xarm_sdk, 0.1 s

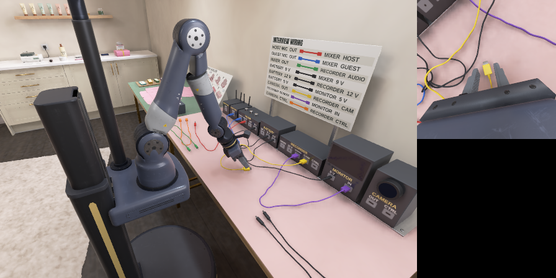R 436 -68 865, 52 -21 -83, -38 -92 -1, 35. Base. Camera -42 -670 1429, 38 77 -51, 89 -45 -1
arm.set_servo_cartesian([435.7, -67.9, 864.9, -179.4, -34.2, -22.9])
arm.set_gripper_position(269)
base.move(0.0, 0.0, 0.0)

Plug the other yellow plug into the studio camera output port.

arm.set_servo_cartesian([435.3, -66.2, 844.5, -179.5, -34.1, -25.9])
